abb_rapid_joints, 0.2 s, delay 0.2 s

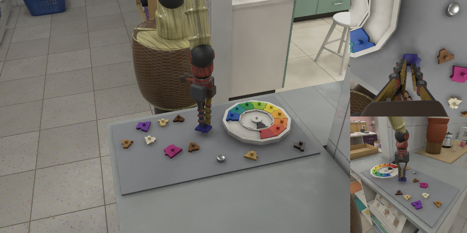R joints 24 18 38 97 1 27 -47, 496 -205 62, 0 0 -100, 37 -93 0, 10. Torso joints 316. Base. Camera 1355 -893 922, -67 44 -60, 58 81 -6
MoveAbsJ [24.0,18.0,37.9,97.0,0.8,26.7,-46.7], vmax, fine, tool0;
g_MoveTo 10.2;
Set_torso [316.2];
Set_base [0.0,0.0,0.0];

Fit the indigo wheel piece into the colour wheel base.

MoveAbsJ [17.8,15.6,36.1,97.3,0.9,30.7,-64.3], vmax, fine, tool0;
g_MoveTo 6.9;
Set_base [0.2,0.0,0.0];
